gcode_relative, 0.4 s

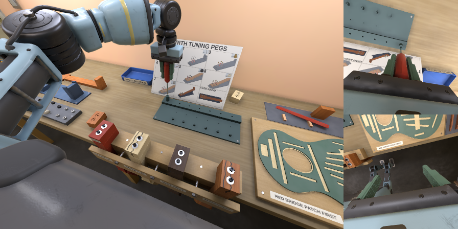R 291 -365 302, 0 0 -100, 0 -100 0, 110. L 634 210 161, -1 1 -100, 1 100 1, 26. Base. Head 20 48. Camera 189 27 447, 63 23 -74, 34 -94 0

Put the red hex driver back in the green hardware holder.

T2 G91 G1 X0.7 Y0.1 Z-13.9 A0.0 B0.0 C0.0 S0.0
